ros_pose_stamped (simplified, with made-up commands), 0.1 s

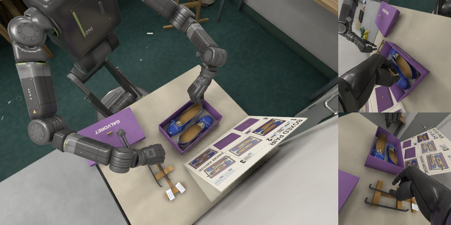R 545 -239 79, 2 7 -100, 55 83 7, 6, tips 15 32 125, 16 61 125, 6 44 74, -10 41 66, -21 39 59. L 561 76 126, 38 0 -92, 41 89 17, 0, tips 15 -37 125, 16 -56 126, 6 -43 74, -10 -40 66, -21 -39 59. Base. Camera 688 -354 902, -24 35 -91, 81 59 1
right_pose: {position: {x: 0.5453, y: -0.2386, z: 0.0786}, orientation: {x: 0.288, y: 0.957, z: 0.035, w: 0.001}}
right_gripper: {position: 0.0056}
right_thumb: {thumb_x: 0.0147, thumb_y: 0.0321, thumb_z: 0.1246}
right_index: {index_x: 0.0157, index_y: 0.0614, index_z: 0.1252}
right_middle: {middle_x: 0.0063, middle_y: 0.0439, middle_z: 0.0743}
right_ring: {ring_x: -0.0096, ring_y: 0.0405, ring_z: 0.0659}
right_little: {little_x: -0.0215, little_y: 0.0390, little_z: 0.0595}
left_pose: {position: {x: 0.5614, y: 0.0756, z: 0.1257}, orientation: {x: 0.226, y: 0.954, z: 0.043, w: 0.191}}
left_gripper: {position: 0.0000}
left_thumb: {thumb_x: 0.0155, thumb_y: -0.0368, thumb_z: 0.1247}
left_index: {index_x: 0.0160, index_y: -0.0561, index_z: 0.1256}
left_middle: {middle_x: 0.0065, middle_y: -0.0434, middle_z: 0.0740}
left_ring: {ring_x: -0.0099, ring_y: -0.0401, ring_z: 0.0664}
left_little: {little_x: -0.0213, little_y: -0.0391, little_z: 0.0594}
base: {forward: 0.0000, left: 0.0000, turn_left: 0.000}

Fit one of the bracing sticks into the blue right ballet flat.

right_pose: {position: {x: 0.5461, y: -0.2477, z: 0.0695}, orientation: {x: 0.245, y: 0.969, z: 0.035, w: 0.005}}
right_gripper: {position: 0.0057}
right_thumb: {thumb_x: 0.0148, thumb_y: 0.0320, thumb_z: 0.1246}
right_index: {index_x: 0.0156, index_y: 0.0617, index_z: 0.1253}
right_middle: {middle_x: 0.0063, middle_y: 0.0439, middle_z: 0.0742}
right_ring: {ring_x: -0.0095, ring_y: 0.0399, ring_z: 0.0655}
right_little: {little_x: -0.0213, little_y: 0.0389, little_z: 0.0587}
left_pose: {position: {x: 0.5613, y: 0.0759, z: 0.1258}, orientation: {x: 0.226, y: 0.954, z: 0.042, w: 0.191}}
left_thumb: {thumb_x: 0.0153, thumb_y: -0.0362, thumb_z: 0.1249}
left_index: {index_x: 0.0159, index_y: -0.0562, index_z: 0.1257}
left_middle: {middle_x: 0.0065, middle_y: -0.0441, middle_z: 0.0740}
left_ring: {ring_x: -0.0100, ring_y: -0.0405, ring_z: 0.0662}
left_little: {little_x: -0.0206, little_y: -0.0391, little_z: 0.0594}
base: {forward: 0.0000, left: -0.0002, turn_left: 0.000}
